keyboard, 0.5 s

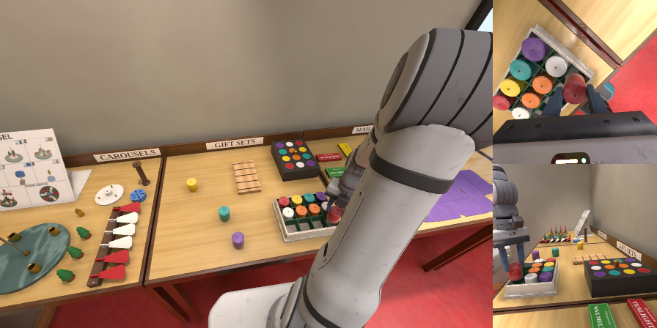R 308 601 393, 0 100 0, 81 0 -59, 41. Base. Camera 705, 0 69 72, 100 0 0

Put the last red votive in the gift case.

> d2 f16 x3
